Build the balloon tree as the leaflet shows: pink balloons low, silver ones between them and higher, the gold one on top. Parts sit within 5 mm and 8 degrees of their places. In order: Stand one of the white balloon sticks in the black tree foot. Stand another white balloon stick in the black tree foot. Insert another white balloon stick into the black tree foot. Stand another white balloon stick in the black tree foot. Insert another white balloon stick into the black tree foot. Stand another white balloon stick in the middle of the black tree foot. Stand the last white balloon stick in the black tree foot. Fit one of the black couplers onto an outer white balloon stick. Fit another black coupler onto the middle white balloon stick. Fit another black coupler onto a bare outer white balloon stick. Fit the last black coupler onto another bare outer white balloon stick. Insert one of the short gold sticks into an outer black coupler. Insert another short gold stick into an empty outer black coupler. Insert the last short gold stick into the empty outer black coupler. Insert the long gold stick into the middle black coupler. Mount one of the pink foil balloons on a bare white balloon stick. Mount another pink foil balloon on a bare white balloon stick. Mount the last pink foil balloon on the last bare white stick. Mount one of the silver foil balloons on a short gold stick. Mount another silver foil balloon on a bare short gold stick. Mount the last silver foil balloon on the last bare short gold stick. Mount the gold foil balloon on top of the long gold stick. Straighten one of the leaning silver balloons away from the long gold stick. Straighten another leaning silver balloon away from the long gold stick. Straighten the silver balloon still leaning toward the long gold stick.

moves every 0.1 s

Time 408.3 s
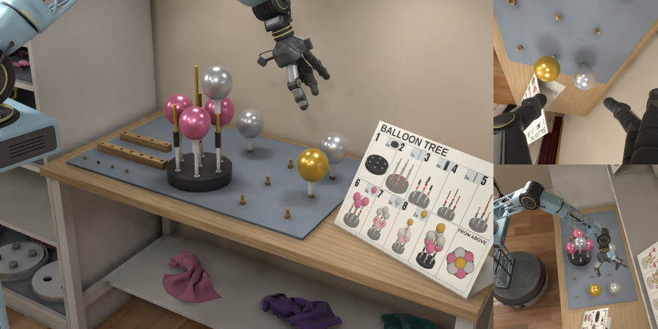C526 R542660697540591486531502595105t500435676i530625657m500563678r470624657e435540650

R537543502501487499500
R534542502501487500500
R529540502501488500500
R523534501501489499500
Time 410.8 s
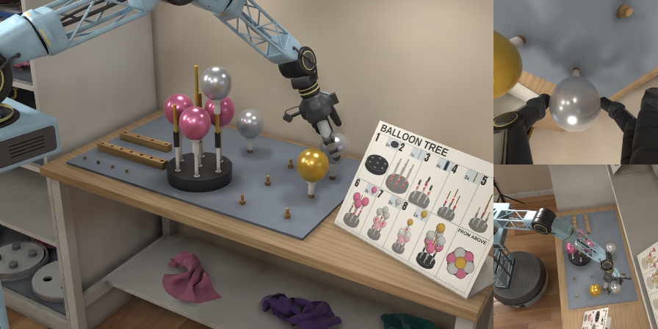C526 R563700699542591499502500600085t500443676i530620661m500551678r470623658e455571647

Rt500507500i500493506r500493506
Rt500509500i500494505m500488499r500492506
Rt500508499i500495504m500490499r500492506
Rt500506500m500493500r500492506
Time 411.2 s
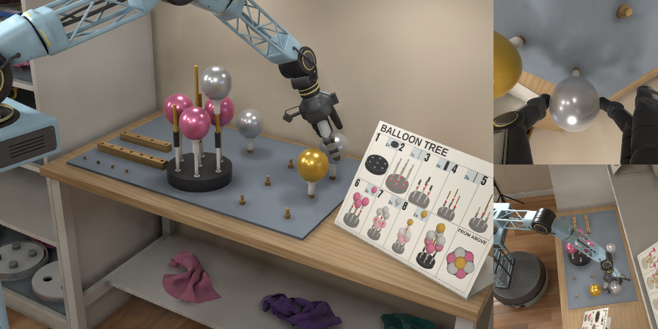C526 R563700699542591499502500600082t500444676i530612667m500550678r470615665e455571647

Rt500504500i500499501m500495500r500492505
Rt500502500i500502498m500496500r500495503
Rt500501500i500505496m500497500r500499500
Ri500506495m500498500r500503498
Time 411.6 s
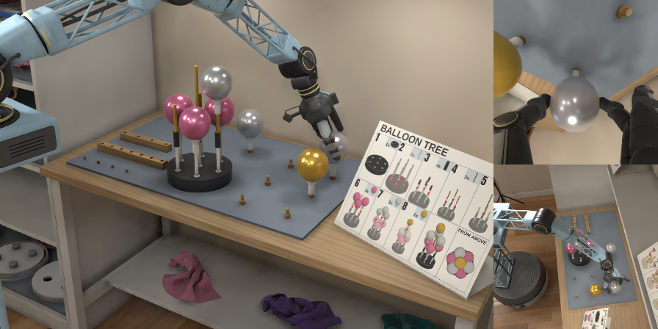C526 R563700699542591499502500600082t500444676i530609669m500550678r470608669e455571647

Ri500509493m500499500r500506496
R500497500t500501500i500510493r500507495
R500490500i500510492m500499500r500507495
R500481500t500501500r500506495
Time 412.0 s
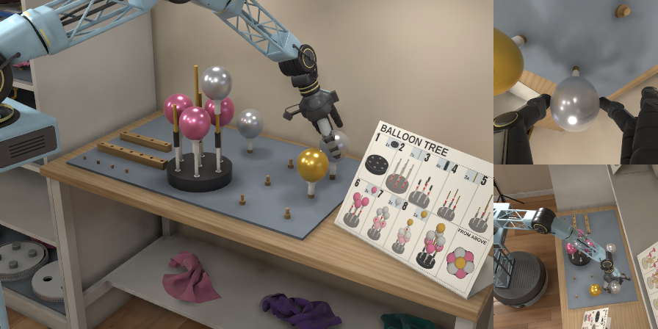C526 R563697699542591499502500600083t500444676i530618663m500550678r470616664e455569647

R500473500t500499500m500499500r500505496
R499466499r500504497
R497457499r500503498
R493451500t500502500m500498500
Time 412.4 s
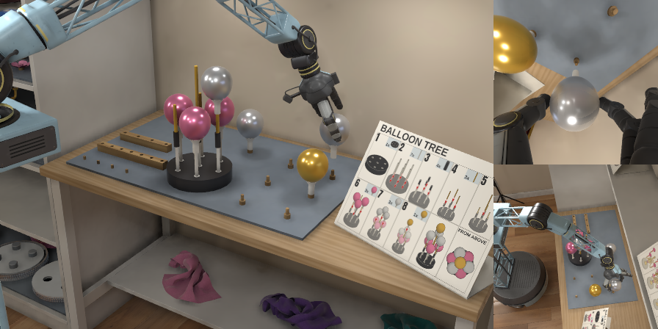C526 R562682699542591499502500600084t500443676i530621660m500550678r470621660e453560645

R489447500500501500500t500503500i500498501m500496500r500498501
R485448500i500496503r500495504
R481448499500502500500i500494504r500494504
R477450499i500496503m500498500r500496503
